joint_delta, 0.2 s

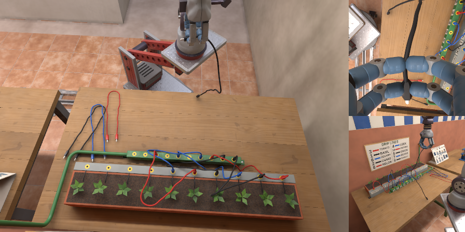R joints 51 -10 107 0 82 -13, 483 -273 476, 2 -1 -100, 78 -62 2, 0, tips 18 -8 129, 18 6 129, -18 10 131, -18 -11 131. Torso joints 450. Base. Camera 810 -717 939, -33 36 -87, 72 69 1

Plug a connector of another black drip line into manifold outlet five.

R473493518502495613500t500517487i500474479m500469475r500532475 B500500500
